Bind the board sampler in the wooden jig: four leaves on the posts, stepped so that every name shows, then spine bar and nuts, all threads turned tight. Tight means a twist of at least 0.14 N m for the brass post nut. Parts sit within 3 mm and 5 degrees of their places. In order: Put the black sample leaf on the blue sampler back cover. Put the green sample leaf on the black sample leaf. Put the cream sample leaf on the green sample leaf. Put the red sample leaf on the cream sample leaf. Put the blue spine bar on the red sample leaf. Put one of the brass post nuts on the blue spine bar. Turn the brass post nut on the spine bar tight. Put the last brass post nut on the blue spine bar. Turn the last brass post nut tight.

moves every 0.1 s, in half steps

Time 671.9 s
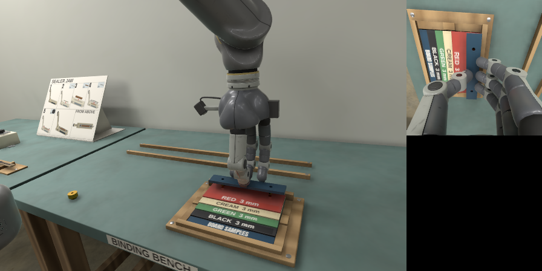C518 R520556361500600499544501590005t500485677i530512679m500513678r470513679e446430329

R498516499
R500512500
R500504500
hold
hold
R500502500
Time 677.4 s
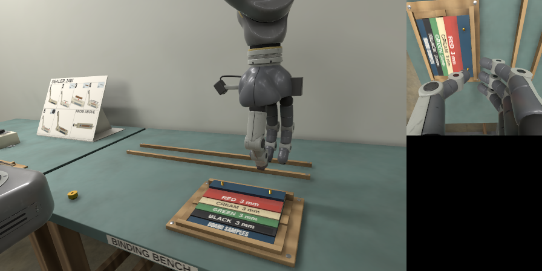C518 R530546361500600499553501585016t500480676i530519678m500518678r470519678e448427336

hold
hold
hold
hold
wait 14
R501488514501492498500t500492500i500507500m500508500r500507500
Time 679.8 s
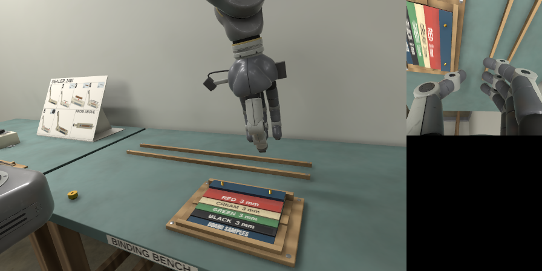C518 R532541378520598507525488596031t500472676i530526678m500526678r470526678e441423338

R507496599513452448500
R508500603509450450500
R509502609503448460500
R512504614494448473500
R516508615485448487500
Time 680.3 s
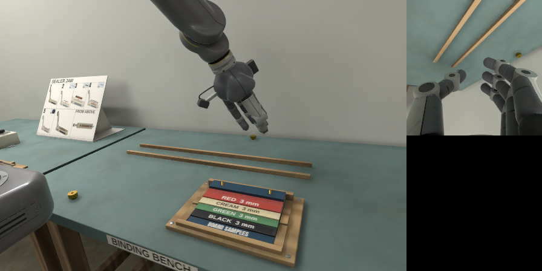C518 R536541407547584527472485595032t500472676i530526678m500526678r470526678e439423342

R516510615477448499500
R517512602472454510500
R515514590471458518500
R514514581474462520500
R513516573474468520500
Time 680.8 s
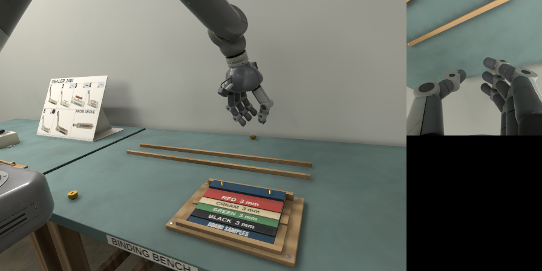C518 R539544435526594522434501575032t500472676i530526678m500526678r470526678e460438354

R511516563477472520500
R508518558480474517500
R511520552484476515500
R508524552485476514500
R508534552488474511500
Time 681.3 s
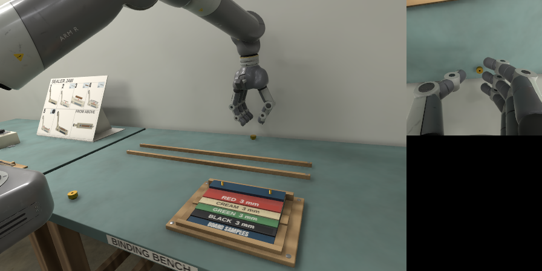C518 R541549449507599508418501558032t500472676i530526678m500526678r470526678e473463373

R508544549492476506500
R506542532495484503500
R504534517
R502518507501498498500
hold
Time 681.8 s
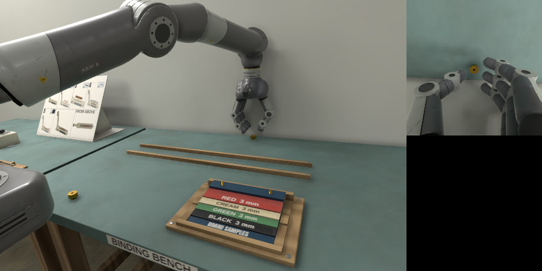C518 R542560458501600503410500544032t500472676i530526678m500526678r470526678e475480384

hold
R501510498
R503522500
R503528500
R502526501
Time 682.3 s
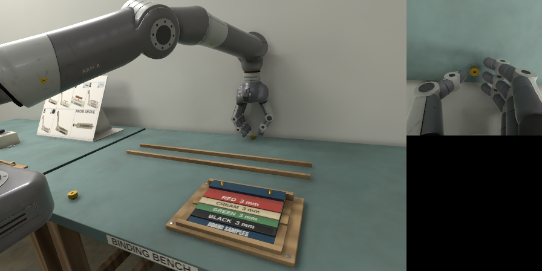C518 R543564458501600503410500544032t500472676i530526678m500526678r470526678e475481384

R500518500
R500510500t500504500i500496500m500496500r500496500
R500504500t500505500i500495500m500495500r500495500
R500504500t500505500m500495500r500495500
Rt500505500i500495500m500495500r500495500
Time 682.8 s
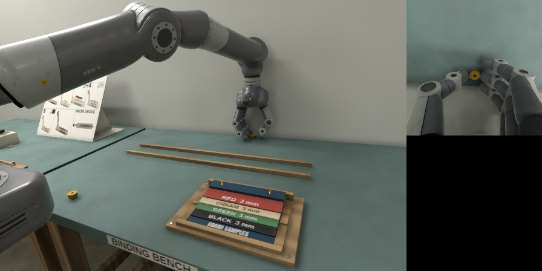C518 R543567458501600503410500544024t500476676i530522678m500522678r470522678e476482384

Rt500503499i500499499m500498499r500498499
Rt500506498i500497499m500497499r500497499
Rt500509497i500496499m500495499r500496499
Rm500495499r500496499
Ri500497499m500493498
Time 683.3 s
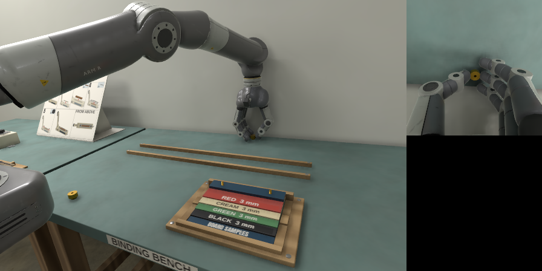C518 R543567458501600503410500544018t500481675i530517677m500522679r470517677e476482384

Rt500506498i500497499m500491497r500497499
Rt500505499i500498500r500498500
R500498500t500504499i500499500r500499500
R500494500
R500486500t500503499i500501500m500494498r500501500
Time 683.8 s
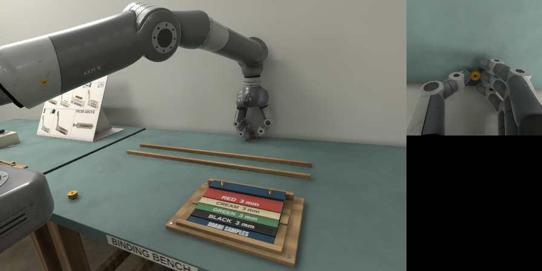C518 R543566458501600503410500544018t500481675i530515676m500522678r470514677e476482384

R500470500t500501500i500502501m500495499r500502501
R498456493498500499500
R495446466t500501500i500502501r500502501
R493446432500498500500t500501500m500496499
R492454406500496500500t500500499
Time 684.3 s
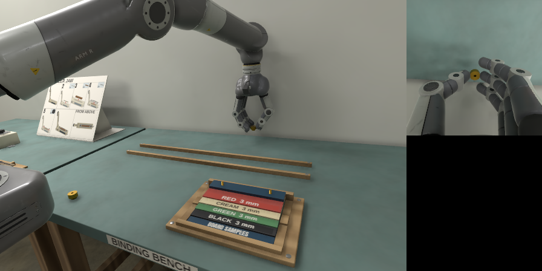C518 R542555450502600503410501544019t500480676i530517677m500521679r470516678e474469377

R488468392499496502500t500500499i500501500r500501500e495412411
R487478385
R488482380497496503500t500501500m500496499
R486484379t500504499i500499500m500495498r500499500
R486488379497496503500t500507498i500498499m500494498r500498499
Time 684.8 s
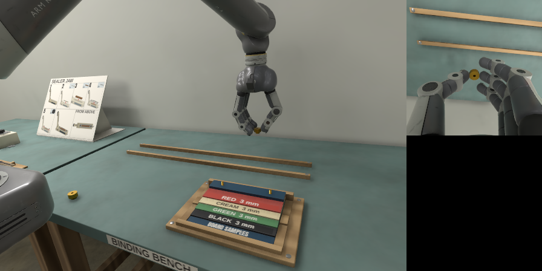C518 R539548418502600502409501540019t500478676i530517677m500520678r470517678e470447353

R487492378497496503500t500508498i500497499
R488494380499496502500t500506498i500498499
R487496378499496502500t500504499i500500501m500495498
R486498376497496503500t500502500i500501501m500495499r500501501
R486500379497496503500t500501500i500502501
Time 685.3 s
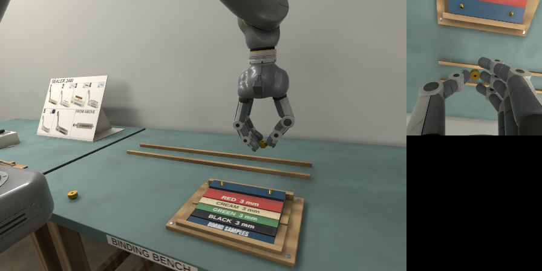C518 R535547384501600501407500537018t500480676i530516677m500521679r470516677e460434334

R489502382497496503500t500501500m500496499
R488506392499496502500t500501500r500501500
R492508408i500501500
R493510435499498502500t500500499m500497499
R496512459i500501500
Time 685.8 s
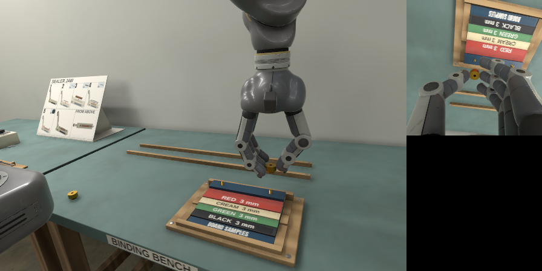C518 R532549357500600501406500533019t500479676i530517678m500521679r470517678e453429324

R497510479
R500502494497500500500t500502500m500497499
Rt500504499i500499500m500496499r500499500
Rt500507498i500497499m500494498r500498499
R500502500t500505498i500498499m500495498
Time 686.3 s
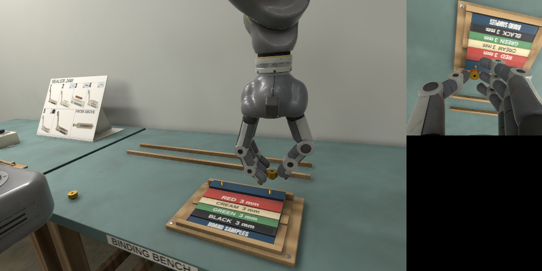C518 R532550354500600500406500533018t500479676i530517678m500521679r470517677e453429323

R497508500503500503500t500503499i500499500m500496499r500499500e508504485
R497514500507500504500t500502500i500501501r500501501e511508481
R498520499507500504500t500501500
R497522500i500501500m500496499
R499518502t500501500r500501500
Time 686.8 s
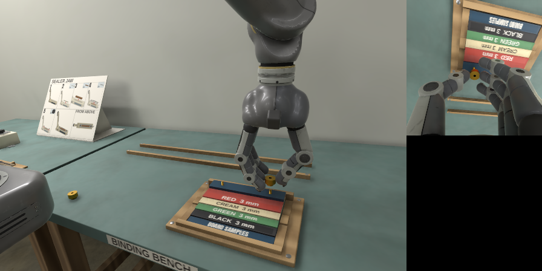C518 R531554355497600504406496533019t500479676i530517678m500521679r470517678e456431321

R500512500i500501500m500497499
R500510500
R500508500
R500506500t500501499
R498506499
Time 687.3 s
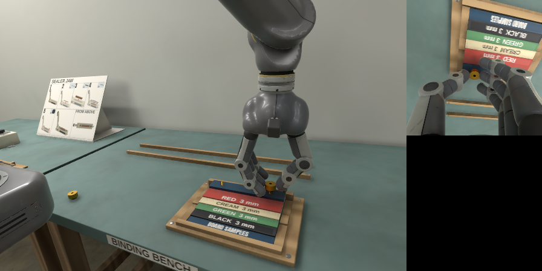C518 R531557355498600504406496533019t500478676i530518678m500521679r470517678e458432321

R498506499
R500504500m500498499
Rt500502499m500497499
Rt500503499i500499500m500496499r500499500
Rt500504499
Rm500495499
R500500500500506500500t500505499r500499500
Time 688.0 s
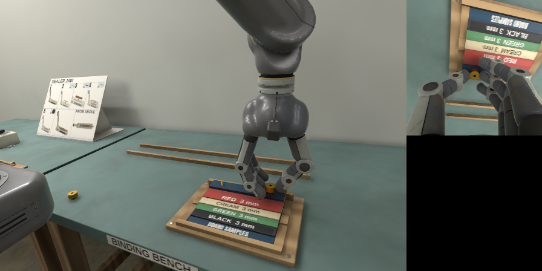C518 R531558355498600504406496533018t500479676i530517678m500520678r470517678e458433321

R500500500497540500500t500508498i500497499m500493498r500497499
R498500499496578502500t500509497m500492497
R497500500496594502500i500496499m500491497r500497499
R497500500497598500500t500506498i500498500
R497500500496600499500t500505499m500493498
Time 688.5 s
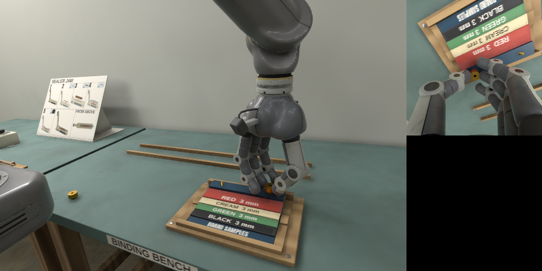C518 R531558354499600502449497586016t500481675i530513677m500520678r470514677e456431327

R497500500496600499500t500504499i500501500m500494498r500501500
R499502502497598500500t500503499
R497502500497600500500t500502499i500502500m500495498
R497500500497602500500t500501500i500502501m500495499r500502501
R499500502500602500500
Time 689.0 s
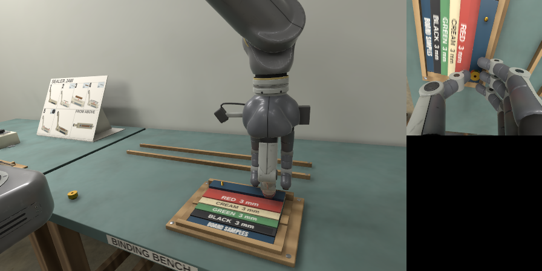C518 R531558354500600500542500591017t500481676i530515677m500521678r470515677e454430335

R500502500500602500500t500503499m500493498r500500501
R499502502500604500500m500494499
R499502502500604500500t500503499m500495499
R499502502500604500500t500501500r500501500e497500519
R500502503500604500500i500501500m500496499
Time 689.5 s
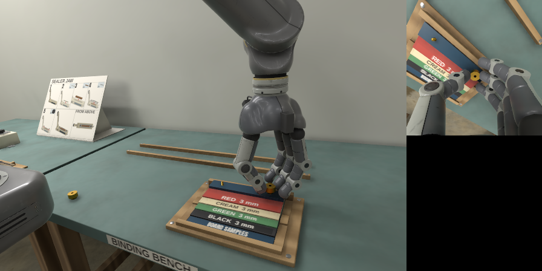C518 R530558355500600500599500513017t500480676i530516678m500520679r470515678e453430341

R500502503500604500500
R500502503500604500500t500501500
R500500503500604500500r500501500
R500500503500604500500
R502502501500604500500t500501499m500497499
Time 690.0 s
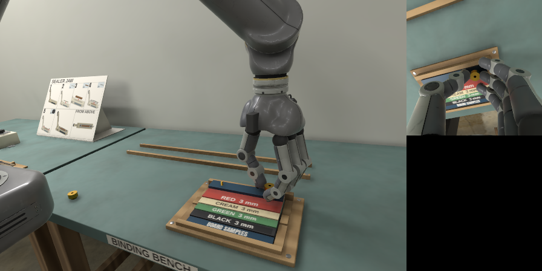C518 R531558355500600500571500429018t500480676i530517678m500521679r470516678e451431349

R502502501500604500500
R502502501500604500500
R502500501500604500500t500502500m500495499r500499500
R501500498500604500500t500505498i500498499m500493497r500498499e496510529
R501502498499604502500t500506498m500492497r500497499
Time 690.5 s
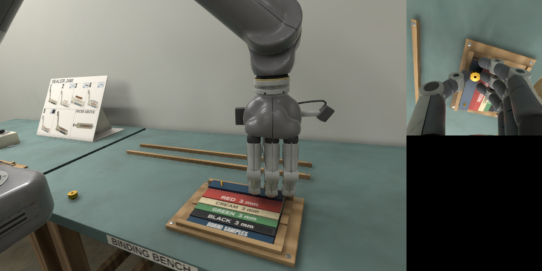C518 R531559355500600500477500403018t500480676i530517678m500521679r470517678e450433358

R502500501500604500500m500493498
R502500501498604499500
R501500498500604500500i500499500m500492498
R501502498500592500500e498514533
R500502500500572500500t500504499m500493498
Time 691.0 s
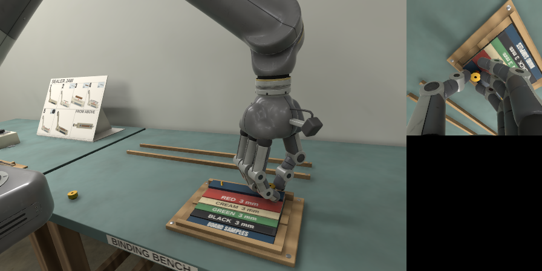C518 R532559355500600500403500474017t500481675i530515677m500521679r470514677e449437368

R498500499500550500500t500502499m500496499
R497500500500526500500t500499500m500499500
R497502500500510500500t500498500i500502500m500501500r500502500
Rt500497500i500504500m500503500r500503500
Rt500497500i500505500m500505500r500505500
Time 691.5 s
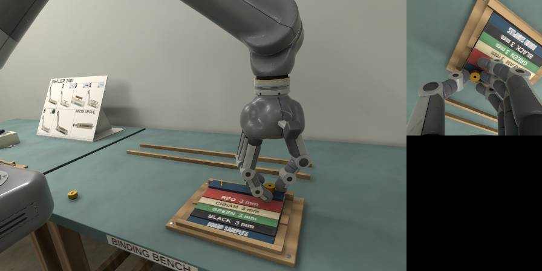C518 R531559355500600500400500499020t500479676i530515677m500522679r470515677e448438371

R500500500t500495500i500507501m500505500r500507501
Rm500501500r500507501
R500500500500498500500i500504501m500499499
R500498500500464500500i500503500
R500496500500420500500
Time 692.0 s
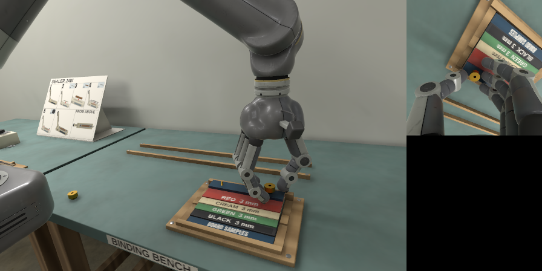C518 R531559355500600500401500487028t500474676i530523678m500525678r470523678e449438370

R498496499500400500500r500501500
R498498499500396500500
R499498502500396500500
R500498500500396500500
R500500500500396500500e506488457
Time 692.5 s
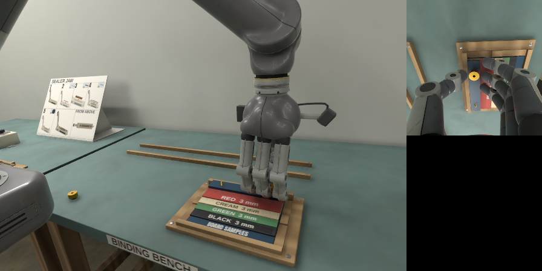C518 R531558355500600500457500410028t500474676i530524678m500524678r470524678e450433360

R500500500500398500500
R501498498501396498500
R500500500502396501500
R500500500500396500500
R500500500500398500500
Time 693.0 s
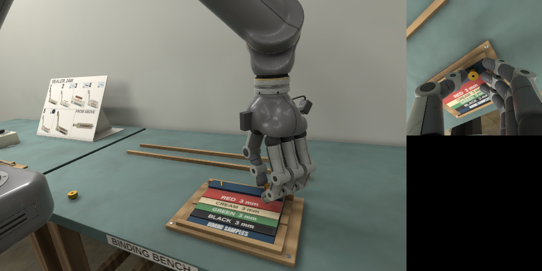C518 R531559355500600500554500416028t500474676i530524678m500525678r470524678e451431350

R500498500500398500500
R500500500500396500500
R500500500500396500500
R499500502502396501500
R499500502502396501500
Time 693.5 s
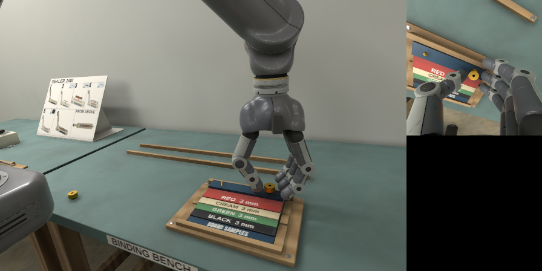C518 R531558355500600500600500501028t500474676i530524678m500525678r470524678e453430343

R500500500500396500500
R500498500500396500500
R500500500500396500500
R500500500500398500500e508500470
R500500500500398500500
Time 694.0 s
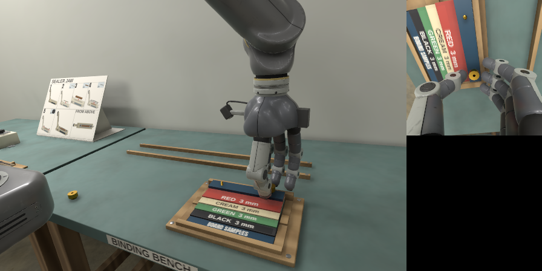C518 R531558355500600500552500585028t500474676i530524678m500525678r470524678e454430335

R500500500500396500500
R499500502500396500500
R498500499500396500500
R500500497500396500500
R500502500500396500500
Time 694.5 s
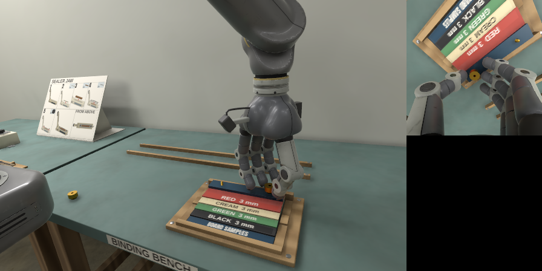C518 R531558355500600500465500594028t500474676i530524678m500525678r470524678e456431328

R500502500500398500500t500503500i500498500m500498500r500498500
R500502500500412500500t500505500i500496500m500495500r500495500
R500502500500432500500t500505500i500496500
R500500500500458500500t500505500i500496500m500495500r500495500
R503500500500480500500t500501500i500501500m500499500r500499500
